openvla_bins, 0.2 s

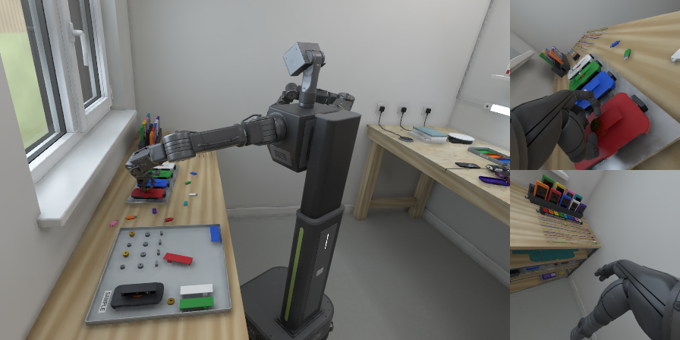R 110 -293 1726, -8 91 42, -66 -36 66, 81, tips 13 -11 103, 20 90 104, 5 89 105, -8 34 55, -18 33 50. L -484 92 1347, -8 91 41, 14 42 -90, 8, tips 3 -25 90, 26 -53 92, 5 -37 63, -8 -35 56, -18 -34 51. Base. Camera 1525, 8 -91 -42

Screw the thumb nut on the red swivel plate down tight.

128 128 128 128 128 128 253 128 128 128 128 128 128 128 128 128 128 128 128 128 128 128 128 128 128 128 128 128 41 135 129 128 122 126 128 128 128 128 128 128 128 128 128 128 128 128 128
